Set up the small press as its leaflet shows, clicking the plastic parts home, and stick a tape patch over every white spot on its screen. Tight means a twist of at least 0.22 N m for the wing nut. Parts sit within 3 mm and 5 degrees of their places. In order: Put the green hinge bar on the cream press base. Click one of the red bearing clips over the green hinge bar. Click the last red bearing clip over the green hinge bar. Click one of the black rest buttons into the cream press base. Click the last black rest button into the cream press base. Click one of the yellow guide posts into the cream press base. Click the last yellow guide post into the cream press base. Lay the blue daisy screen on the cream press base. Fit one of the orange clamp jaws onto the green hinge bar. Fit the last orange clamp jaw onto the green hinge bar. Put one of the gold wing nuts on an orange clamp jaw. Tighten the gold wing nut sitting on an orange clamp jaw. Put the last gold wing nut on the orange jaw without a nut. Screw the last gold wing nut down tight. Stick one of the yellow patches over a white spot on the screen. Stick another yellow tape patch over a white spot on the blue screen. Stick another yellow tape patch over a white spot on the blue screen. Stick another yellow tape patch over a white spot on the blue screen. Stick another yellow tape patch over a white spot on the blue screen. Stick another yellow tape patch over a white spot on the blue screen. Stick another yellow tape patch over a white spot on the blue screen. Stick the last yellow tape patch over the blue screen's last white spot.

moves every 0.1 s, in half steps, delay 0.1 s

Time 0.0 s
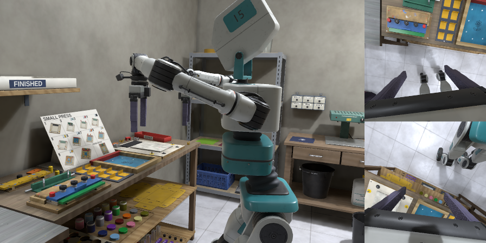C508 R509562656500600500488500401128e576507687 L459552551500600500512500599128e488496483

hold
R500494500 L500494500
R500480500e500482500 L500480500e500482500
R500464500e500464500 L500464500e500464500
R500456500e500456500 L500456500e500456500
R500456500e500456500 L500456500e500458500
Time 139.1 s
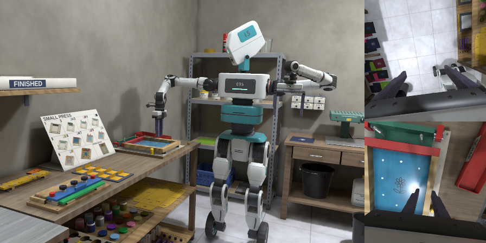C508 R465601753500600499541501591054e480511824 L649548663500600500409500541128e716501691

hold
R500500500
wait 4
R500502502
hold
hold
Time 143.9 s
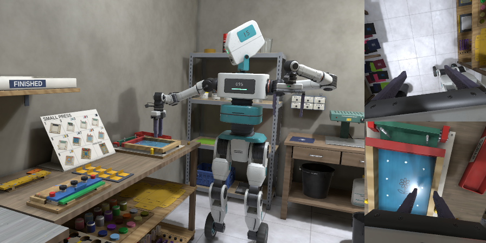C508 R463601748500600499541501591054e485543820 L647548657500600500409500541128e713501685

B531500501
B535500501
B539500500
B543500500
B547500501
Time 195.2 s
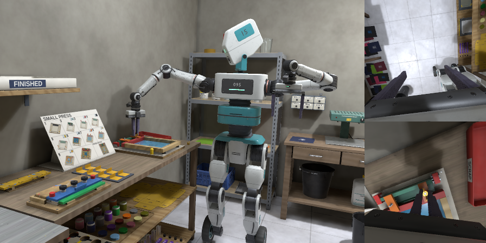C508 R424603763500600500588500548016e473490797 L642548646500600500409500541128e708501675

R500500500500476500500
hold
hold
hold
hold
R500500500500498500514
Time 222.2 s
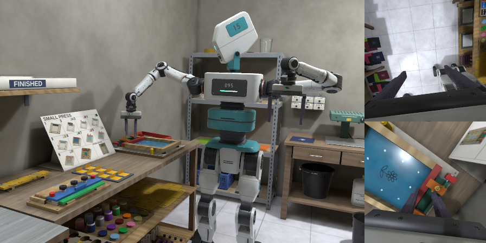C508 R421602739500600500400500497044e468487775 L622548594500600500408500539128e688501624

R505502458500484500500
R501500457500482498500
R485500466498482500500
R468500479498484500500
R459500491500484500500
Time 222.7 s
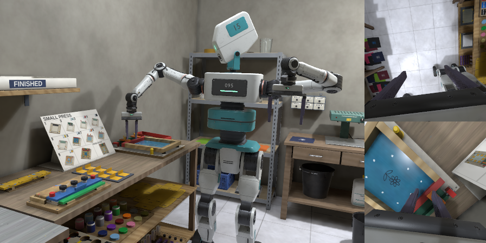C508 R421602729500600500402500480043e464491771 L622548594500600500408500539128e688501624

R458500503500482502500
R465500521498482502500
R475500539500484500500
R481500547502484500500
R485500548500484502500
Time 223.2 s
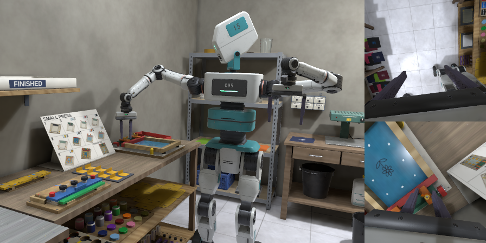C508 R412602734501600500407501464044e463493771 L622548594500600500408500539128e688501624

R502502546500484500500
R521500535500484500500
R534500524500484500500
R538500513502484500500
R536500496502482498500e514492511
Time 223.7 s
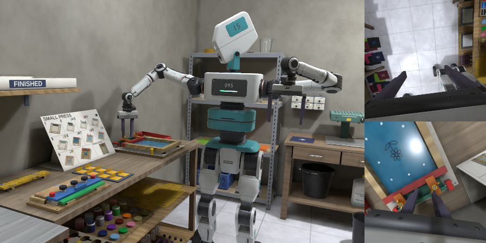C508 R415602743500600499414499450044e468489775 L622548594500600500408500539128e688501624

R530500478500482498500
R524500466500484500500
R523500462500484500500
R504500462498482500500
R483500466498482500500
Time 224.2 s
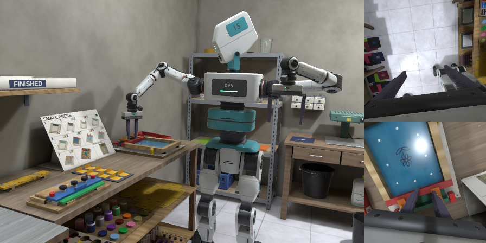C508 R422602737500600500423500436044e468489775 L622548594500600500408500539128e688501624

R469502473500484500500
R461502481500484500500
R459500501500482500500
R462500516498484500500
R473500512500492500500
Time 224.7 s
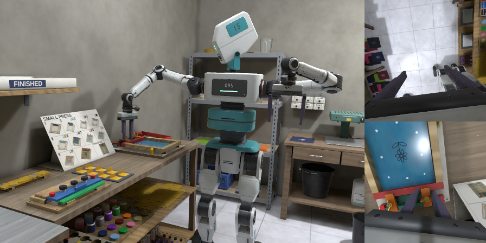C508 R414602733501600500435500424044e463494771 L622548594500600500408500539128e688501624

R484500500
hold
hold
R500500500
R500500500500500500460
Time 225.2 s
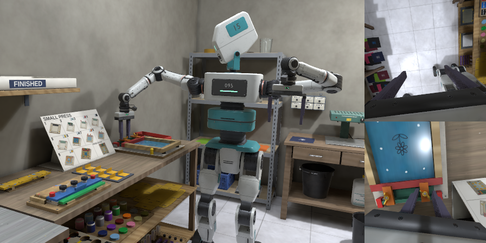C508 R410602733501600500436500423044e462495771 L622548594500600500408500539128e688501624

R500502500500500500460
R500502500500500500460
hold
hold
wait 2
R500500500500500502462
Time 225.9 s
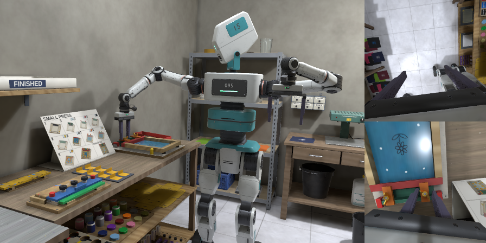C508 R411603734501600500436501423028e462495771 L622548594500600500408500539128e688501624

hold
hold
hold
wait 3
R498500500500532500500
R498500500500566500500
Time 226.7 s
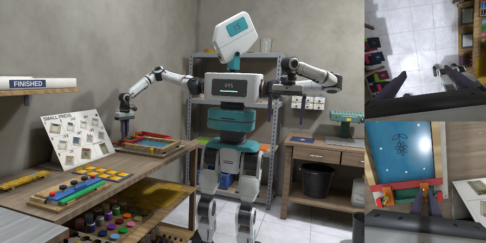C508 R411603733500600500429500430016e462495770 L622548594500600500408500539128e688501624

R500500500500578500500
R500500502500578500500e500498500
R500500502500578500500
R500500502500578500500
R502500502500578500500
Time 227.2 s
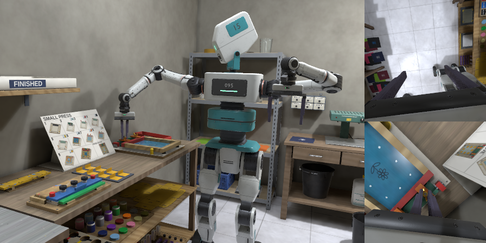C508 R410603733500600500401500490016e462494770 L622548594500600500408500539128e688501624

R502500502500576500500
R502500500500576500500
R502500500500578500500
R504500501500578500500e500496498
R504500501500578500500
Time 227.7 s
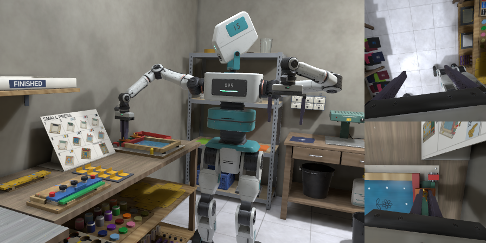C508 R410603733500600500425500566016e461492768 L622548594500600500408500539128e688501624

R504500501500578500500
R502500500500578498500
R502500498500578498500
R504500499500578500500
R502500498500580500500
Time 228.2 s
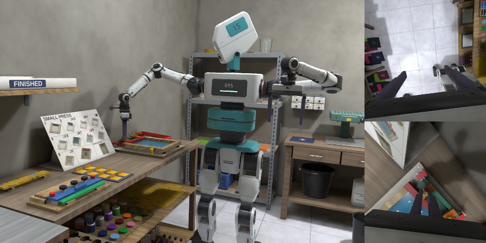C508 R410603734500600500488500599016e461489766 L622548594500600500408500539128e688501624

R502500498498578498500e498498498
R503500497498560498500
R500500500500488500500
hold
hold
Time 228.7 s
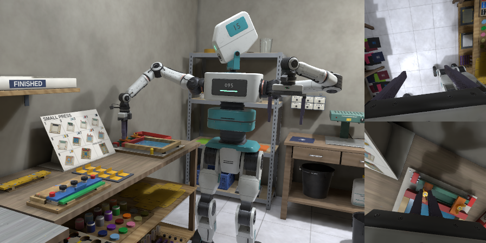C508 R410603734500600500512500599016e460489766 L622548594500600500408500539128e688501624

hold
hold
R500500500500498500514
hold
hold
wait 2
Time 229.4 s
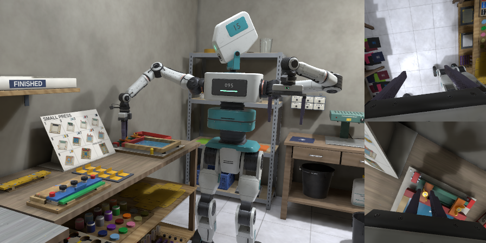C508 R410603734500600500512500599030e460489766 L622548594500600500408500539128e688501624

hold
R500498500
R500494500
R500488500
R502476498
R506464493500496500488
R517462477500490500500
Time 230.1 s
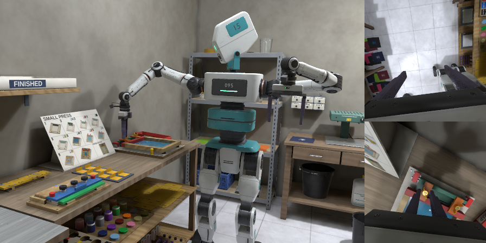C508 R411599734500600500511500599030e462486767 L622548594500600500408500539128e688501624

R531468460500482500500
R548482439500472500500
R563494422500466500500
R569500413500462498500
R571502411500460498500
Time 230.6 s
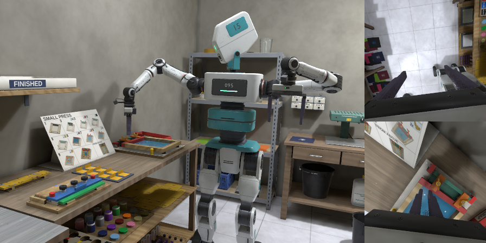C508 R421593720499600500490500600018e463483766 L622548594500600500408500539128e688501624

R571500409498460500500
R571500409498462500500
R571500411500462498500
R571502411500460498500
R571502411498460500500
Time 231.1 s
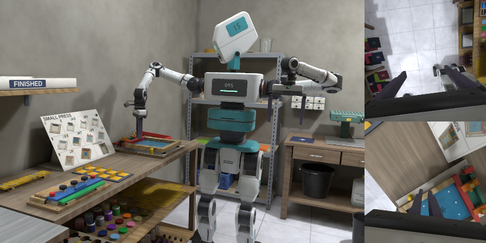C508 R443593693500600501450499587018e454495758 L622548594500600500408500539128e688501624

R571500409498460500500
R571500409500462498500
R569502411500462498500e485654419
R569502413498462500500e499624403
R568500417498462500500
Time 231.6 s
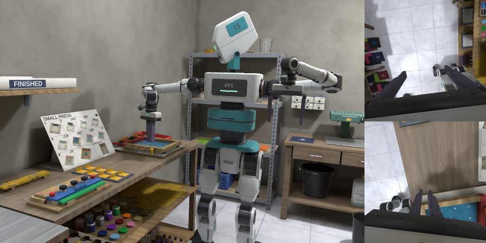C508 R462593668500600500421500562018e449532738 L622548594500600500408500539128e688501624

R556508434500470500500
R539516451500478500500
R523522472500488500500
R508524490
R502516498
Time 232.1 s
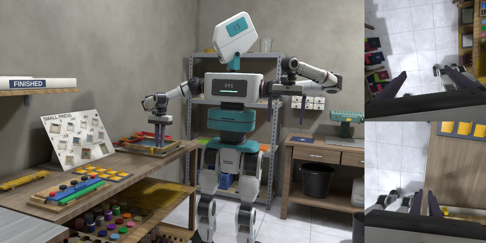C508 R474596654500600501410499544018e451544724 L622548594500600500408500539128e688501624

hold
R500502500
hold
hold
B504500500
R500500500500498500500 B511500499
